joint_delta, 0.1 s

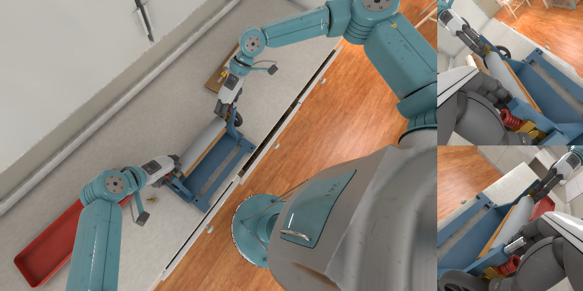R joints 97 40 -107 86 126 -52 -59, 483 -140 192, 0 0 -100, 2 100 0, 38, tips 15 20 124, 21 73 125, 4 73 125. L joints 96 42 -106 84 128 -55 -64, 485 160 192, -1 0 -100, 2 100 0, 38, tips 15 -21 125, 21 -73 125, 5 -74 125. Torso joints 430. Base. Camera 289 176 801, 21 -29 -93, -79 -61 1

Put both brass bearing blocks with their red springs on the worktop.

R489499500497495508496490t500505500i500495500m500495500 L489499501498495507495491t500495500i500505500m500503500 B500500500
